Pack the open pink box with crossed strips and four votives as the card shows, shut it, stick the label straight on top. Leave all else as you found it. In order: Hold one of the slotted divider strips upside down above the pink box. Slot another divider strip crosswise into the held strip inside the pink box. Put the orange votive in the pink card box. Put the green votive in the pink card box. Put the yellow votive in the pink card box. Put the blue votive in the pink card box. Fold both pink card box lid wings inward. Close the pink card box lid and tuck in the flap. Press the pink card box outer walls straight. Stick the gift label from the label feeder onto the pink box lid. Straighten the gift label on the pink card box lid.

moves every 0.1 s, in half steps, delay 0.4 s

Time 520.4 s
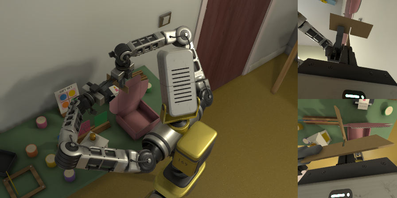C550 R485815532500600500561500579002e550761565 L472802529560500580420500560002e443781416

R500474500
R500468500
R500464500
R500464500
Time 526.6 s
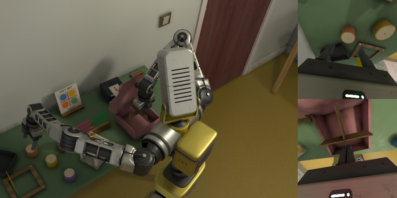C550 R513872535500600499574500567002e555781581 L375876485474594478564500423075e439806447

R500548500e489546507 L497548500
R500534500e498542509 L500542500
R500522500e500534506 L500532500
R500514500500500500518e497518500 L500526500500500500496
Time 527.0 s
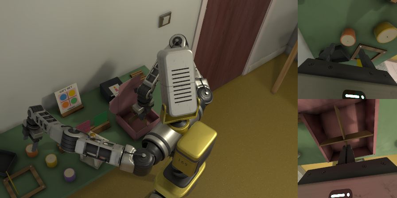C550 R513884535501600499574500567002e551793584 L375882485474594478564500423075e439810449

R500508500e499504502 L500516500
L500504500500500500496
hold
L500500500500500500496
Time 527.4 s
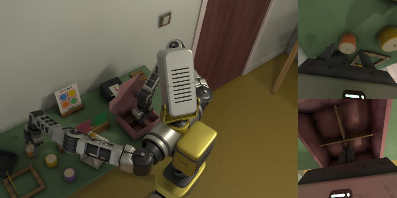C550 R513891535501600499574500567005e550800585 L375890485474594478564500423073e440816452

L500500500
L500500500500500500496
hold
L500500500500500500496
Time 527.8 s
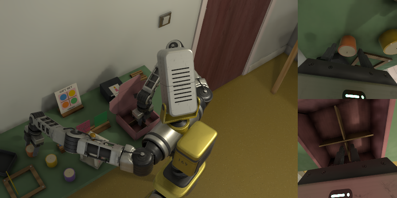C550 R513892535501600499574500567020e550800585 L375892485474594478564500423063e440816452

hold
L500500500500500500496
hold
L500500500500500500496
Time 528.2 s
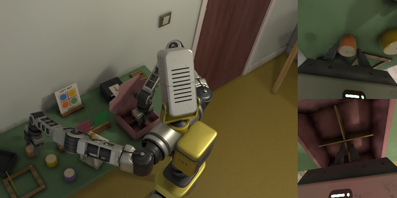C550 R513892535501600499574500567020e550800585 L375892485474594478564500423055e440816452

hold
R500498500 L500496500
R500484500 L500482500
R500466500 L500462500
R502442501 L506434502
R507426504500506500516 L518416507500502500500e490446465
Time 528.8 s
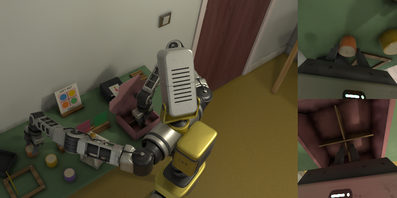C550 R513892535501600499574500567020e550800585 L375892485474594478564500423053e440816452

R531434522503524503500 L543414521500504500500
R555452547506538505523 L568422532500506500500
R562468569509526505500 L582428536500508500500
R559476582507504504516e636526511 L584432535500508500500
